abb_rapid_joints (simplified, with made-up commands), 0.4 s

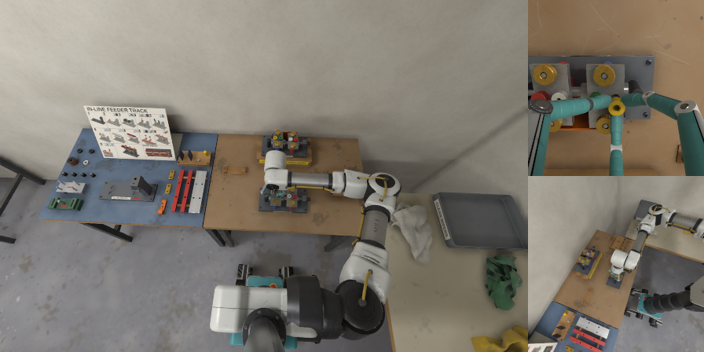R joints 76 29 -96 114 73 -83 26, 484 -20 118, 0 0 -100, 50 87 0, 15, tips 0 -13 199, 12 7 199, -13 8 199. Torso joints 482. Base. Camera 41 -2 1167, 45 3 -89, 5 -100 0
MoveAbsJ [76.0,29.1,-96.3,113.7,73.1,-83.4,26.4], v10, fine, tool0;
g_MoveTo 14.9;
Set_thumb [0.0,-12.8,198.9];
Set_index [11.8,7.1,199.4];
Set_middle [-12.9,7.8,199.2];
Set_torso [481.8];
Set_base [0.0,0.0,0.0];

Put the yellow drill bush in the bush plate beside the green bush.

MoveAbsJ [74.9,31.3,-96.1,115.5,71.2,-81.0,26.1], v30, fine, tool0;
g_MoveTo 0.5;
Set_thumb [0.0,0.0,194.3];
Set_index [-6.1,-3.8,191.5];
Set_middle [3.8,-1.3,192.3];
